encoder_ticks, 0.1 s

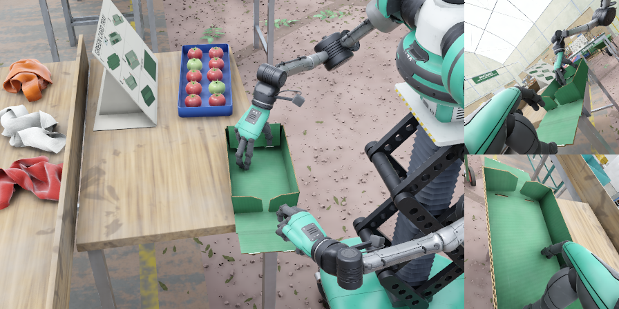R joints 35 26 -43 100 38 -77 5, 476 -61 26, -11 -11 -99, 76 63 -15, 96, tips 16 -6 123, 24 105 124, 7 106 125, -10 40 66, -21 39 60. L joints 11 39 3 77 113 -79 -87, 466 291 60, 23 -58 -78, -29 73 -62, 65, tips 15 -7 124, 24 -87 125, 7 -87 125, -10 -40 66, -21 -39 60. Torso joints 316. Base. Camera 729 1179 1003, -11 -78 -61, -99 16 -2
2447,2347,1558,3188,2481,1171,2102,96,16,-6,123,24,105,124,7,106,125,-10,40,66,-21,39,60,2177,2494,2085,2928,3334,1149,1061,65,15,-7,124,24,-87,125,7,-87,125,-10,-40,66,-21,-39,60,316,0,0,2048

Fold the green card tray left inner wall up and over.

2454,2337,1549,3152,2487,1156,2094,96,15,-7,123,24,106,124,4,106,127,-11,40,66,-21,39,59,2188,2491,2078,2917,3329,1148,1062,65,15,-7,124,24,-87,125,6,-87,125,-10,-40,67,-21,-39,60,316,0,0,2048
